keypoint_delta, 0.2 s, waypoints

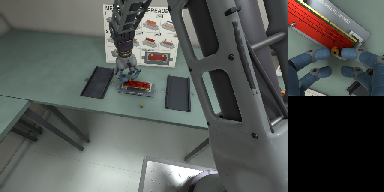R -82 507 483, 0 100 0, -90 0 -44, 17, tips 18 -16 131, 18 16 131, -18 16 130, -18 -15 130. Camera 546, 0 81 59, 100 0 0

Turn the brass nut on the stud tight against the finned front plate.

R495500494488500518507500482t500499500i500500500m500500500r500500500
